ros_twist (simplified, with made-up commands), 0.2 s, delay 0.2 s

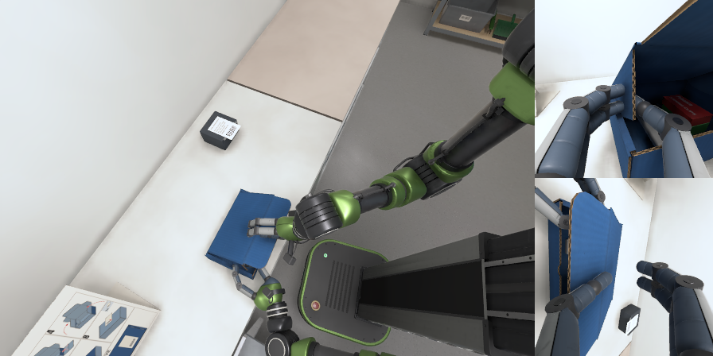R 448 6 226, 78 16 -61, 60 11 79, 31, tips 0 -24 145, 12 24 147, -12 24 147. L 488 102 120, 92 -39 0, -39 -91 -14, 0, tips 0 10 144, 12 -6 146, -12 -5 144. Base. Camera 355 138 903, 16 -39 -91, -96 -29 -4

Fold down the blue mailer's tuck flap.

right_twist: {linear: {x: 0.000, y: 0.000, z: 0.000}, angular: {x: 0.01, y: 0.00, z: -0.03}}
right_gripper: {position: 0.033}
right_thumb: {thumb_x: 0.000, thumb_y: 0.000, thumb_z: 0.000}
right_index: {index_x: 0.000, index_y: 0.000, index_z: 0.000}
right_middle: {middle_x: 0.000, middle_y: 0.000, middle_z: 0.000}
left_twist: {linear: {x: 0.002, y: 0.001, z: -0.001}, angular: {x: 0.00, y: 0.00, z: 0.00}}
left_gripper: {position: 0.000}
left_thumb: {thumb_x: 0.000, thumb_y: 0.000, thumb_z: 0.000}
left_index: {index_x: 0.000, index_y: -0.009, index_z: 0.003}
left_middle: {middle_x: 0.000, middle_y: 0.001, middle_z: -0.006}
cmd_vel: {linear: {x: 0.000, y: 0.000}, angular: {z: 0.00}}
